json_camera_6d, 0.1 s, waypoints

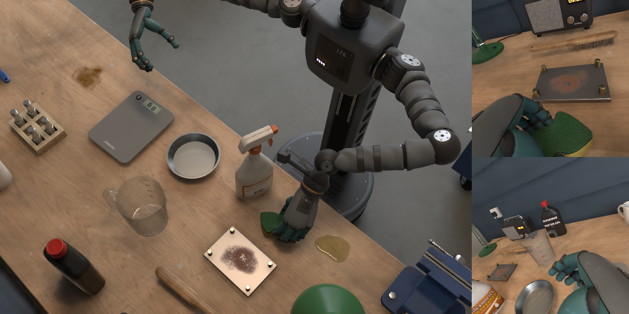R -200 -276 1329, 67 73 13, -66 67 -34, 80, tips 15 -1 124, 21 95 125, 4 94 125, -12 95 122, -28 96 107. L 116 171 1288, -30 40 87, 27 -83 48, 39, tips 15 -24 123, 21 -77 125, 4 -79 125, -12 -79 122, -28 -81 109. Camera 1232, -3 -50 -86
{"right": {"position": [-0.200, -0.276, 1.329], "rotation": [0.337, -0.140, -0.931, -0.664, 0.666, -0.341], "gripper": 0.080, "thumb": [0.015, -0.001, 0.124], "index": [0.021, 0.095, 0.125], "middle": [0.004, 0.094, 0.125], "ring": [-0.012, 0.095, 0.122], "little": [-0.028, 0.096, 0.107]}, "left": {"position": [0.116, 0.171, 1.288], "rotation": [-0.912, -0.383, -0.144, 0.275, -0.835, 0.477], "gripper": 0.039, "thumb": [0.015, -0.024, 0.123], "index": [0.021, -0.077, 0.125], "middle": [0.004, -0.079, 0.125], "ring": [-0.012, -0.079, 0.122], "little": [-0.028, -0.081, 0.109]}}

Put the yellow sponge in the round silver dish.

{"right": {"position": [-0.200, -0.276, 1.330], "rotation": [0.337, -0.140, -0.931, -0.664, 0.666, -0.341], "gripper": 0.081, "thumb": [0.015, -0.002, 0.124], "index": [0.022, 0.095, 0.125], "middle": [0.004, 0.094, 0.125], "ring": [-0.012, 0.095, 0.122], "little": [-0.028, 0.095, 0.107]}, "left": {"position": [0.117, 0.170, 1.288], "rotation": [-0.912, -0.383, -0.145, 0.275, -0.835, 0.477], "gripper": 0.000, "thumb": [0.018, -0.049, 0.116], "index": [0.020, -0.057, 0.122], "middle": [0.004, -0.064, 0.123], "ring": [-0.012, -0.067, 0.122], "little": [-0.028, -0.069, 0.109]}}
